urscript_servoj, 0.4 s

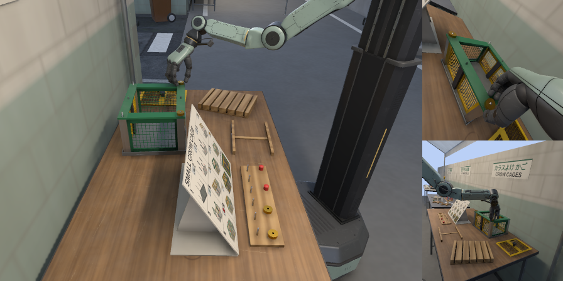R joints 47 42 56 32 -78 -61, 632 -424 196, 0 0 -100, 98 21 0, 37, tips 19 28 149, 30 84 150, 8 84 149, -13 49 80. Torso joints 744. Base. Camera 1057 838 737, -35 -76 -55, -91 41 3
servoj([0.8229, 0.7261, 0.9720, 0.5584, -1.3692, -1.0571])
rq_move(173)
set_thumb([0.019, 0.028, 0.149])
set_index([0.030, 0.084, 0.150])
set_middle([0.008, 0.084, 0.149])
set_ring([-0.013, 0.049, 0.080])
set_torso([0.744])
set_base([0.000, 0.000, 0.0000])

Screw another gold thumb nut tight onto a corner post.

servoj([0.8225, 0.7254, 0.9733, 0.5583, -1.3695, -1.0568])
rq_move(185)
set_thumb([0.019, 0.032, 0.149])
set_index([0.030, 0.080, 0.150])
set_middle([0.008, 0.080, 0.149])
